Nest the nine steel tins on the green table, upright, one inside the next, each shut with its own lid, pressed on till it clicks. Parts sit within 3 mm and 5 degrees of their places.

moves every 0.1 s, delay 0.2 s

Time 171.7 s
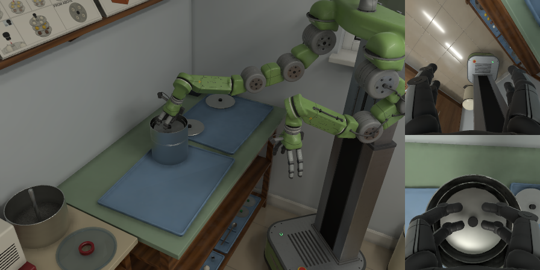C534 R459745636463591516541500591031t519477631i518523631m482523631r482477631e559691641 L585736549500600500473500596126t518574647i518426647m482426647r482574647e657700559

R508478518500503500500
R511488527500505500500
R515499539500507500500
R518506550500509500500
R521512557500510499500
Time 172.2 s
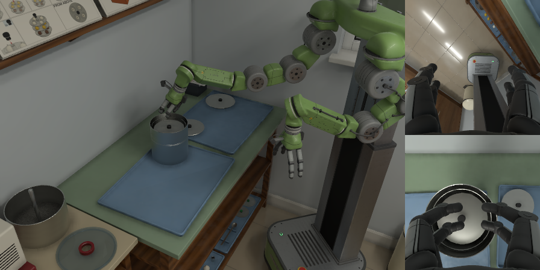C534 R464737649464591519548501588031t519477631i518523630m482523631r482477631e562693646 L585736549500600500473500596126t518574647i518426647m482426647r482574647e657700559

R523517559500511499500
R522527555501511500500
R520536551501510500500
R517545544501508500500
R515551538501507500500
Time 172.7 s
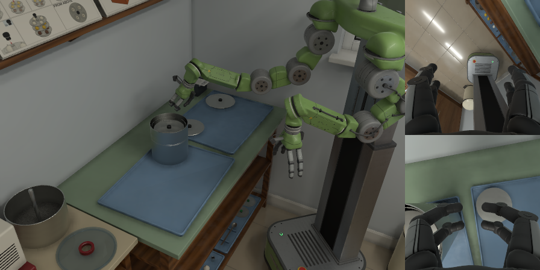C534 R475749679468591525564501577031t519477631i518523630m482523631r482477631e571703658 L585736549500600500473500596126t518574647i518426647m482426647r482574647e657700559

R514552533501506500500
R512550528500505500500
R508545519500504501500
R505536509
R503524502
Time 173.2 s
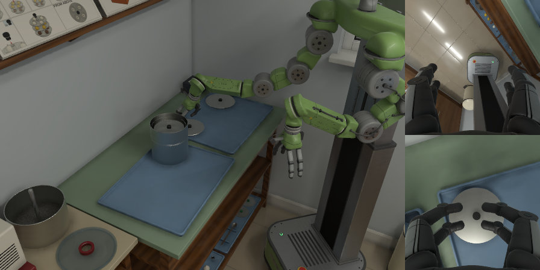C534 R481777697472592529572500570031t519477631i518523630m482523631r482477631e574710664 L585736549500600500473500596126t518574647i518426647m482426647r482574647e657700559

R502515500
R501507499
R501503499
R501501499500500500500
hold
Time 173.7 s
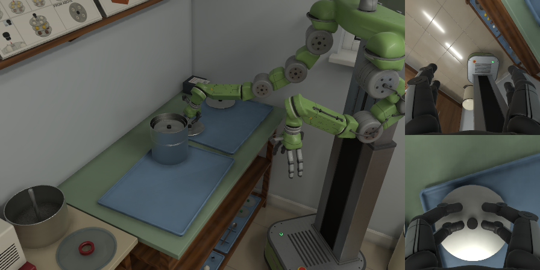C534 R482785698471591529572500569031t519477631i518523630m482523631r482477631e574711664 L585736549500600500473500596126t518574647i518426647m482426647r482574647e657700559

hold
hold
hold
R501498498
hold
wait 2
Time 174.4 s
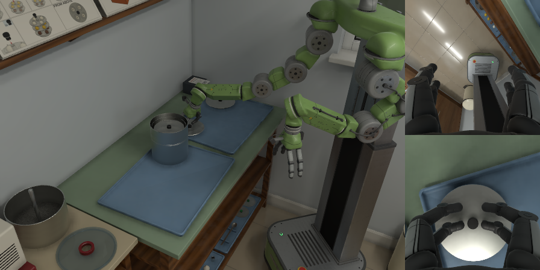C534 R482785697472591529572500569031t519477631i518523630m482523631r482477631e574711664 L585736549500600500473500596126t518574647i518426647m482426647r482574647e657700559

R501500500t500507500i500495500m500494500r500506500
Rt500511500i500489500m500489500r500511500
Rt500504498i500495498m500495498r500505498
Rt500498500i500499500m500499500r500501500
R501499500t500501500i500496500m500500499r500501500
Rt500502501i500496501m500500501r500500501
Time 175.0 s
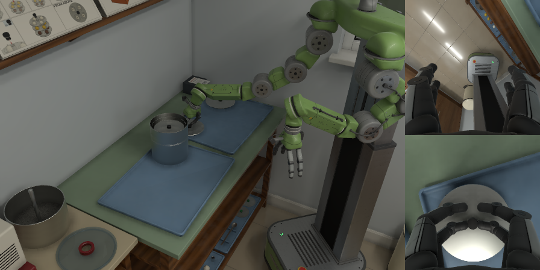C534 R482786697472591529572500569017t519483630i518516630m482516630r482484630e573711664 L585736549500600500473500596126t518574647i518426647m482426647r482574647e657700559

Rt500504500
Rt500502498i500497498m500495498r500505498
Ri500497497r500506497
Rt500502498i500496498m500494497r500507497
hold
Rt500501500
